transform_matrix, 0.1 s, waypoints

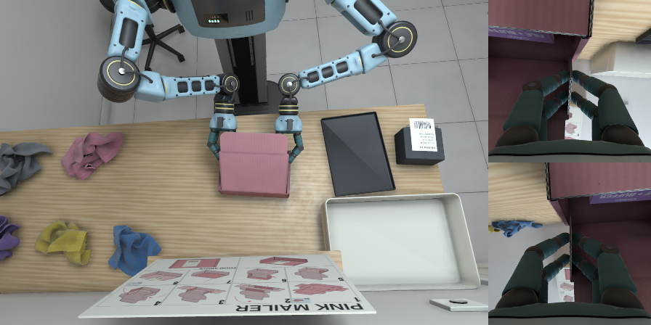R 470 -58 931, 89 -12 -44, 16 99 6, 0, tips 19 -6 131, 19 9 131, -19 9 131, -19 -6 130. L 491 147 931, 90 -6 -44, 4 100 -5, 0, tips 19 8 131, 19 -6 131, -19 -8 131, -19 7 130. Base. Camera 745 79 1793, -27 -8 -96, 3 100 -9
right matrix: -0.428 0.160 0.889 0.470 0.121 0.985 -0.119 -0.058 -0.895 0.057 -0.441 0.931; gripper: 0.000; thumb: 0.019 -0.006 0.131; index: 0.019 0.009 0.131; middle: -0.019 0.009 0.131; ring: -0.019 -0.006 0.130
left matrix: -0.443 0.041 0.895 0.491 -0.030 0.998 -0.061 0.147 -0.896 -0.054 -0.441 0.931; gripper: 0.000; thumb: 0.019 0.008 0.131; index: 0.019 -0.006 0.131; middle: -0.019 -0.008 0.131; ring: -0.019 0.007 0.130
base: 0.000 0.000 0.000

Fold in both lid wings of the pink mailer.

right matrix: -0.429 0.162 0.888 0.470 0.128 0.985 -0.118 -0.058 -0.894 0.063 -0.444 0.931; index: 0.019 0.010 0.131; ring: -0.019 -0.007 0.130
left matrix: -0.446 0.037 0.894 0.492 -0.038 0.998 -0.060 0.147 -0.894 -0.060 -0.444 0.931; thumb: 0.019 0.000 0.127; index: 0.019 0.005 0.126; middle: -0.019 0.005 0.125; ring: -0.019 -0.001 0.126
base: 0.001 0.000 0.001
